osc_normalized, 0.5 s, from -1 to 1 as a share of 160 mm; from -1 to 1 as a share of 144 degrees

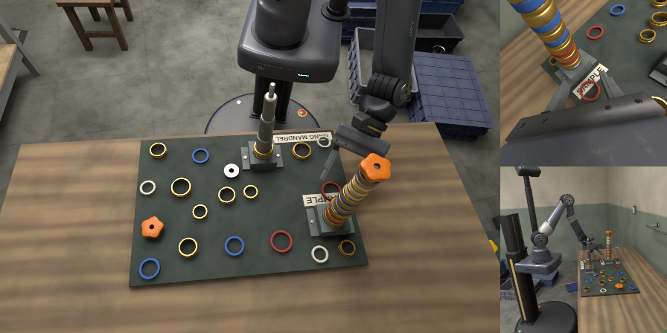R 495 197 68, 73 -24 -63, -31 -95 0, 60. Base. Camera 820 31 674, -47 -5 -88, -18 98 4

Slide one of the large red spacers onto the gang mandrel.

[-0.009, -0.012, -0.113, 0.000, 0.000, 0.000, -0.09, 0.000, 0.000, 0.000]
